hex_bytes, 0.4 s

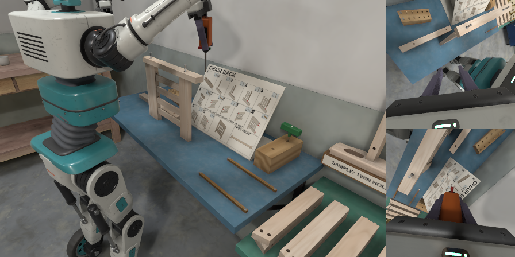R 58 185 1025, 25 97 4, 36 -13 92, 42. L -369 207 1198, 22 90 -37, 28 -42 -86, 50. Base. Camera 563, 0 49 87, 100 -1 0

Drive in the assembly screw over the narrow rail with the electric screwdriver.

800800800800800800C0586279399E66881E4BC9B2800800800
